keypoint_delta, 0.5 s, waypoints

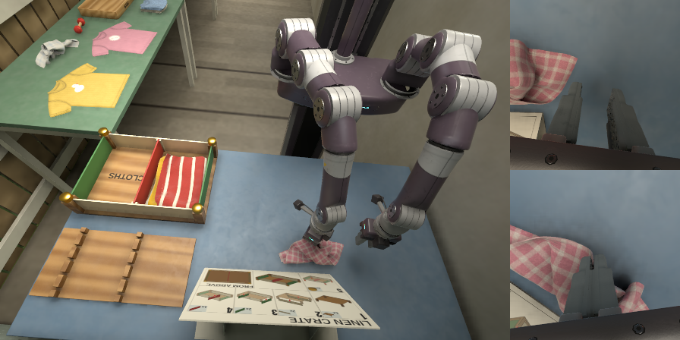R 240 799 259, -1 100 1, 56 0 83, 2. L 403 740 230, 0 100 0, 98 0 -20, 30. Base. Camera 1644, 5 83 55, 100 -6 0

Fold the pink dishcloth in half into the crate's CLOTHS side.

R493490498502499504497500497 L500500500 B500499500
